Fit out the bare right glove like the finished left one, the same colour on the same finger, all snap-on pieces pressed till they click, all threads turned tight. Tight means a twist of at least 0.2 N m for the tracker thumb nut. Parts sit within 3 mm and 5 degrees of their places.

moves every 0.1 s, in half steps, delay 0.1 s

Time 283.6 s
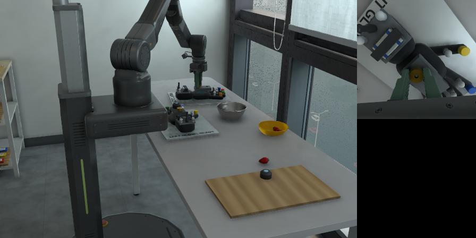C521 R526645742500600500559500581023e489520689

R500498497500618500500
R500498497500618500500
R500498497500612500500
R500498497500570500500
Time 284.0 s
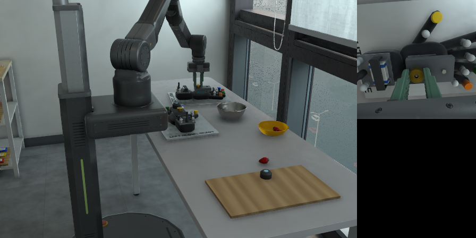C521 R526645742500600500600500507023e489520689

R500498497500526500500
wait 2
R500498497500500500510
R500498497500500500509
hold
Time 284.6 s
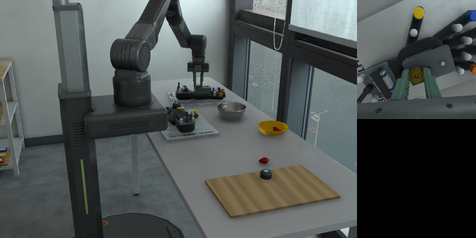C521 R526645742500600500599500485023e489520689

hold
hold
hold
R498498499500490500500
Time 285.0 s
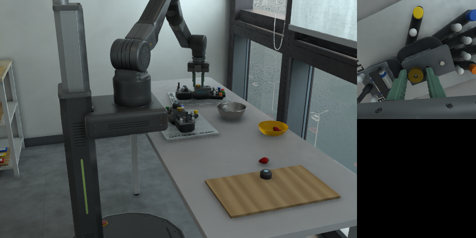C521 R526645742500600500599500485032e489520689

R498498499500452500500
R498498499500410500500
R498498499500388500500
R498498499500384500500
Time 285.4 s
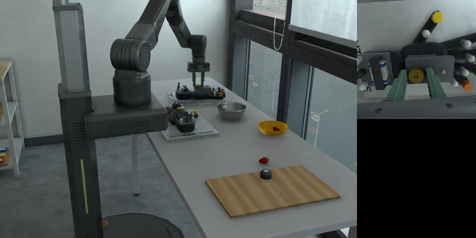C521 R526645742500600500596500529032e489520689

R498498499502382501500
R500498497502382501500
R500498497500384500500
R500498497500384500500
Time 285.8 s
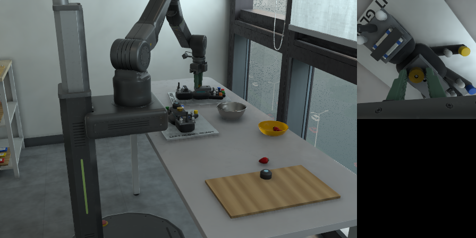C521 R526645742500600500540500592032e489520689

R497498498500384500500
R498496499500384500500
R498496499500384500500
R500498497500382500500
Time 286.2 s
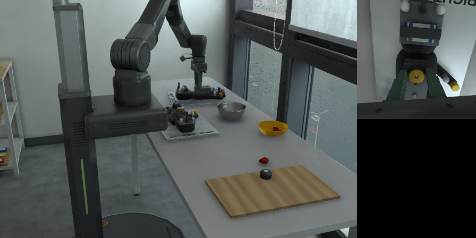C521 R526645743500600500448500586032e489520689

R500500497500382500500
R500498497500384500500
R498498499500384500500
R498498499500384500500
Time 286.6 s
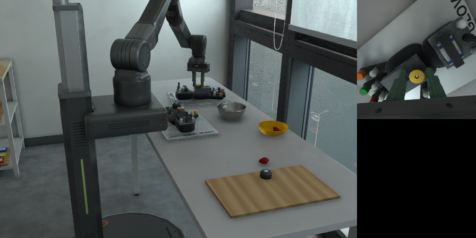C521 R526645742500600499404500527032e489520689

R498498499500384500500
R500498497500384500500
R500498497500382500500
R500498497500382500500
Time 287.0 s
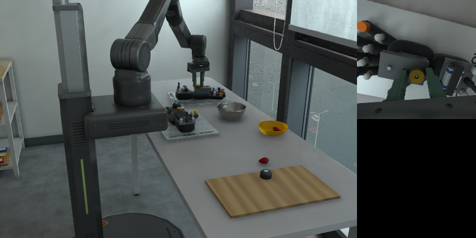C521 R526645742500600499416500445032e489520689

R498496499502384501500
R498496499502392501500
R500498497500432500500
R500498497501474498500
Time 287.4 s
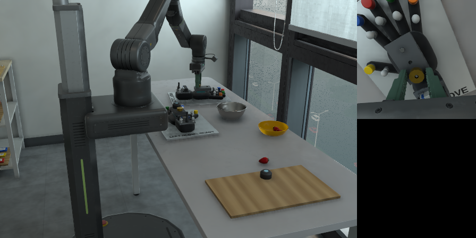C521 R526645742500600500481500402032e489520689

hold
R497498498500500500500
hold
hold
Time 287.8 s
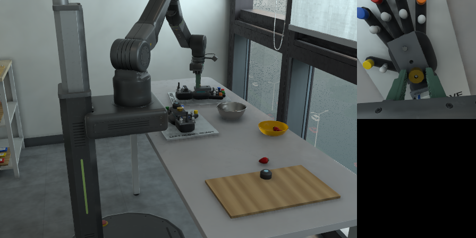C521 R526645742500600500486500401032e489520689

R500498497500500500468
hold
hold
hold
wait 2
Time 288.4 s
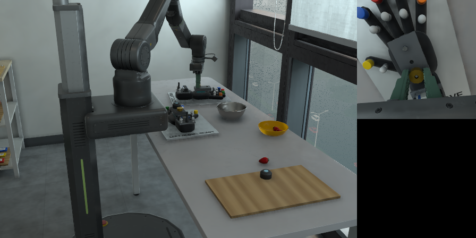C521 R526645742500600500486500401023e489520689

R500498497500508500500
R500498497500550500500
R500498497500594500500
R500498497500616500500
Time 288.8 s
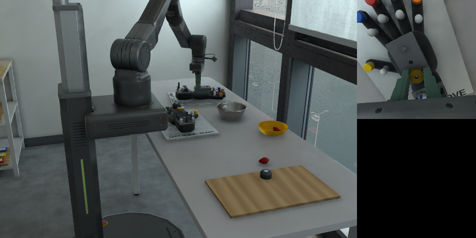C521 R526645742500600500472500404023e489520689

R500498497500620500500
R500498497500620500500
R500498497500620500500
R500498497500620500500
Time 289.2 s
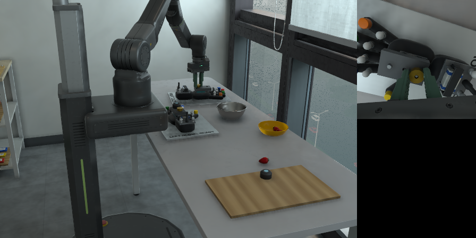C521 R526645742500600500409500459023e489520689

R500496497498620499500
R500496497498620499500
R500496497500620500500
R500496497500622500500
